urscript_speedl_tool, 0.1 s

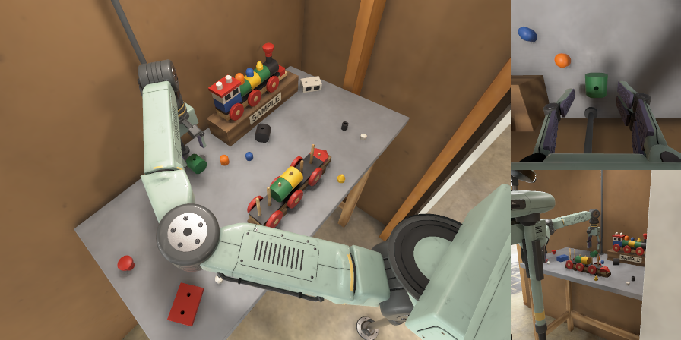R -237 584 506, 1 100 0, -69 0 -72, 70. Base. Camera 667, -7 81 59, 100 9 0

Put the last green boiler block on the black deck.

speedl(in_tool([0.000, 0.000, 0.060, 0.00, 0.00, 0.00]), a=5)
rq_move(106)
set_base([0.000, 0.000, 0.00])
